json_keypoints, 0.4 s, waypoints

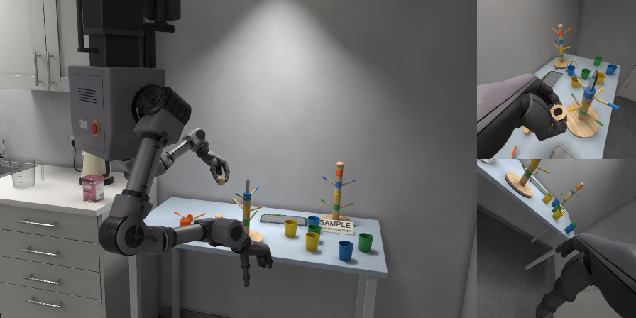R 303 -328 914, 17 -17 -97, 97 22 13, 96, tips 15 -12 123, 26 105 124, 5 106 125, -11 40 66, -27 37 59. L 588 197 1060, -12 -47 -88, -99 8 9, 25, tips 15 -25 124, 22 -65 126, 5 -65 125, -12 -43 56, -28 -40 51. Base. Camera -587 -1201 1568, 66 72 -22, 74 -67 3
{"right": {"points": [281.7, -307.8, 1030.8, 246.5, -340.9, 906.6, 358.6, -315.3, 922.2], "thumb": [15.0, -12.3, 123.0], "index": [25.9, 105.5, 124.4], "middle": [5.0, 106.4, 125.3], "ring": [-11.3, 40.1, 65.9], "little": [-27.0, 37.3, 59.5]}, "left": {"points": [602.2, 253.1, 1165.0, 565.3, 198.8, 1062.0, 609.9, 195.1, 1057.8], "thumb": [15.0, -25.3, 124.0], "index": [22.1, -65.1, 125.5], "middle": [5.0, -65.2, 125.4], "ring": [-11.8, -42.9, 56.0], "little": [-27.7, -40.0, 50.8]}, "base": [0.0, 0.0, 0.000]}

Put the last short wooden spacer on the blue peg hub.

{"right": {"points": [281.7, -307.9, 1030.8, 246.6, -341.0, 906.6, 358.6, -315.2, 922.2], "thumb": [15.0, -12.0, 123.1], "index": [25.9, 105.4, 124.4], "ring": [-11.2, 39.6, 66.4], "little": [-26.9, 37.3, 59.4]}, "left": {"points": [664.0, 136.0, 1242.7, 623.5, 96.2, 1135.9, 649.5, 80.7, 1136.1], "thumb": [15.8, -37.5, 121.6], "index": [22.0, -59.7, 124.3], "middle": [5.0, -58.9, 123.3], "ring": [-11.7, -43.0, 56.0], "little": [-27.5, -40.1, 50.7]}, "base": [-0.1, 0.0, 0.000]}
